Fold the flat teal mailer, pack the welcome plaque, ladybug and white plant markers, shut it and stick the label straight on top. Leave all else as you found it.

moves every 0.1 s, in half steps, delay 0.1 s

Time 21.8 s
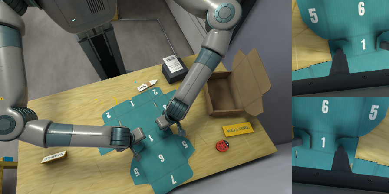C565 R481705282516598508412518456000e389616287 L514706299486599493412484456000e560594366

hold
R492486496500502502500 L500478498500500500500e500484496
R486442492498502506500 L506438502502500496500e508454500
R478402480496500508500 L520398502504500494500e516426506
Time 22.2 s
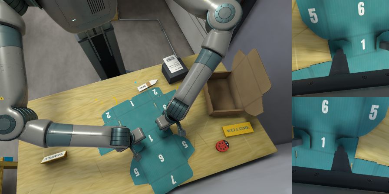C565 R481705282516598508412518456000e389616286 L514706299485599493412483456000e560593365

R472372466494500510500 L536374502504498490500e518416508
R468390442494498510500 L558390490504498490500e512434506
R469432410494498512500 L586430472506498488500e500464498
R469472380494498512500 L608472453506500490500e488500486
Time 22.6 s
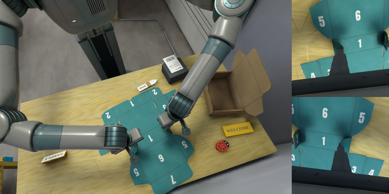C565 R477690277511599505411512456000e387606283 L519690298490599494411488456000e563581366

R471502362496500512500 L622500441506500490500e478524476
R471516356494500510500 L626518437506500490500e468538470
R471524360494500510500 L624526439506498488500
R475544378494498510500 L606548449504498488500
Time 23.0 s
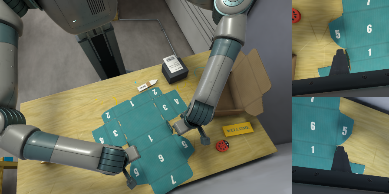C565 R473688257505600503411506455000e390603282 L537687289495600498411494455000e561582365

R481574404 L578576458
R488592438 L546592474500500494500
R496592468496500502500 L522590486
R500576490 L506572494
